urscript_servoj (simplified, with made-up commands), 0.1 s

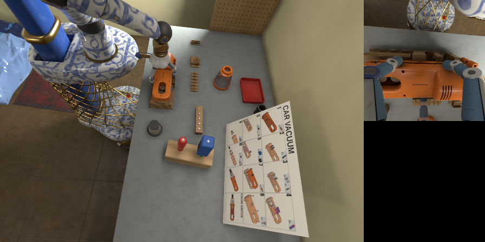R joints 85 39 77 129 -43 55 -44, 355 -108 860, -8 8 -99, 44 90 4, 103, tips 0 -58 146, 39 28 146, -63 34 145. Torso joints 470. Base. Camera 433 -708 1582, 6 44 -90, 100 4 8
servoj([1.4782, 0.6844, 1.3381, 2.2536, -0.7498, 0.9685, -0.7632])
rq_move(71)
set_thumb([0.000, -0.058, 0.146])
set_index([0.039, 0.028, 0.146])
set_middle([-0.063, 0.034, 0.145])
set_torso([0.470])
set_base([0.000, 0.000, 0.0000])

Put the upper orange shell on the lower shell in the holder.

servoj([1.4721, 0.6832, 1.3361, 2.2566, -0.7503, 0.9644, -0.7565])
rq_move(97)
set_thumb([0.000, -0.057, 0.146])
set_index([0.033, 0.028, 0.145])
set_middle([-0.055, 0.032, 0.147])
set_base([0.000, 0.000, 0.0001])
